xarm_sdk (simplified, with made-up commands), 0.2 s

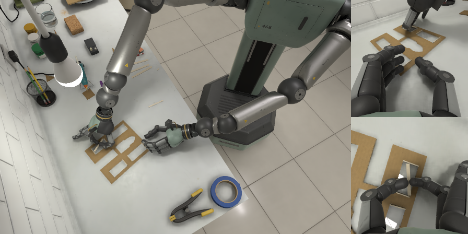R 706 -583 11, 50 -16 -85, -15 -98 10, 1, tips 0 -11 129, 23 94 136, 0 7 131, -23 95 136. L 639 -393 34, 35 -88 -32, -93 -30 -21, 20, tips 0 20 145, 23 -18 147, 0 -18 147, -23 -18 146. Camera 972 -197 962, -44 -12 -89, -28 96 1
right.set_servo_cartesian([706.5, -583.2, 10.5, 173.5, -30.9, -5.4])
right.set_gripper_position(5)
right.move_thumb(0.0, -11.2, 128.7)
right.move_index(23.0, 94.1, 136.3)
right.move_middle(0.0, 7.2, 130.6)
right.move_ring(-23.0, 95.0, 135.5)
left.set_servo_cartesian([639.0, -393.0, 34.0, -146.0, -67.5, -104.2])
left.set_gripper_position(133)
left.move_thumb(0.0, 19.7, 144.8)
left.move_index(23.0, -17.7, 146.6)
left.move_middle(0.0, -17.7, 146.6)
left.move_ring(-23.0, -18.1, 146.5)

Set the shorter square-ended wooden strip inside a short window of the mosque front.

right.set_servo_cartesian([709.4, -579.7, 9.5, 171.3, -30.6, -1.5])
right.set_gripper_position(0)
right.move_thumb(0.0, -10.2, 128.2)
right.move_index(23.0, 98.4, 132.7)
right.move_middle(0.0, 5.9, 129.9)
right.move_ring(-23.0, 94.9, 135.6)
left.set_servo_cartesian([639.2, -391.9, 26.5, -148.2, -67.3, -102.1])
left.set_gripper_position(135)
left.move_thumb(0.0, 19.3, 144.6)
left.move_index(23.0, -17.5, 146.9)
left.move_middle(0.0, -17.5, 146.9)
left.move_ring(-23.0, -17.9, 147.5)
